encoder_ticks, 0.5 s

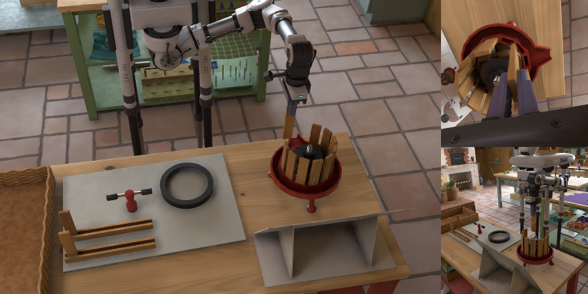R joints -97 106 75 95 71 104 88, 577 366 316, -1 -1 -100, -100 0 1, 9. Torso joints 676. Base. Camera 1698 -50 1439, -66 11 -74, 16 99 0
939,3259,2898,3126,2860,3226,3051,9,676,0,0,2048

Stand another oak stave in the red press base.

899,3215,2973,3096,2923,3168,3149,0,677,0,0,2048
